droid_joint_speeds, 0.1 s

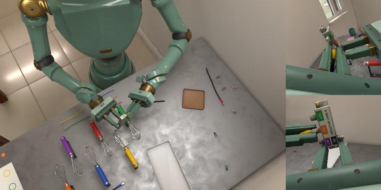R joints 18 14 -39 101 5 -16 12, 527 13 225, 79 61 -1, 60 -78 18, 25. L joints 18 29 -36 110 54 -14 -51, 508 53 255, 70 -71 1, -56 -57 -60, 11. Torso joints 404. Base. Camera 896 43 1337, -40 7 -92, 19 98 0

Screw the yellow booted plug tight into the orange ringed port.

[-0.01, 0.01, 0.00, 0.01, 0.00, 0.00, 0.00, 1.00, -0.01, 0.02, -0.01, 0.02, -0.06, 0.01, 0.00, 0.80, 0.000, 0.000, 0.000, 0.00]
